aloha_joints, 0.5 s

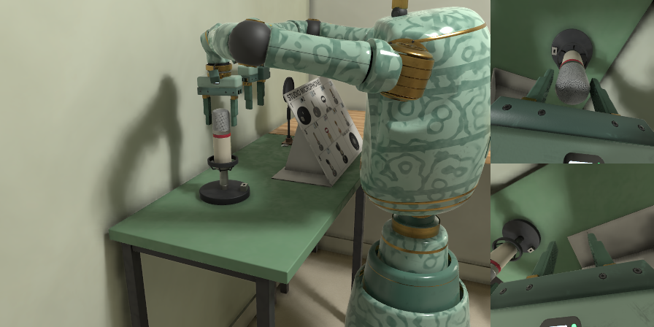R joints 106 34 -90 101 -120 113 50, 486 -139 220, 0 1 -100, -34 -94 0, 53. L joints 113 20 -101 85 135 -103 3, 526 78 218, 0 1 -100, 100 -5 0, 62. Torso joints 298. Base. Camera 124 1265 528, 26 -91 -33, -96 -26 -3
[1.964, 0.349, -1.756, 1.490, 2.359, -1.804, 0.053, 0.57, 1.853, 0.601, -1.572, 1.768, -2.099, 1.973, 0.873, 0.48, 0.298, 0.000, 0.000, 0.000]

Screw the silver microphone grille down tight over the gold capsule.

[2.115, 0.306, -1.978, 1.490, 2.443, -1.601, 0.999, 0.57, 1.853, 0.601, -1.572, 1.768, -2.099, 1.973, 0.873, 0.48, 0.298, 0.000, 0.000, 0.000]
